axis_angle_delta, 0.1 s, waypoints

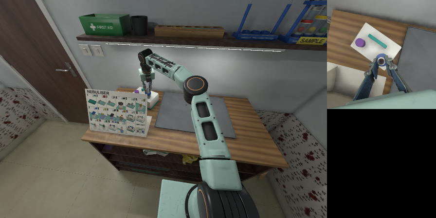R 678 362 186, 25 13 -96, 46 -89 0, 22. Base. Camera 0 146 688, 69 9 -72, 13 -99 0

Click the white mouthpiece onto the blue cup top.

position: 0.0 -0.1 0.2; rotation: -0.87 0.10 0.48 0.3; gripper: 0.0
base: 0.0 0.0 0.0
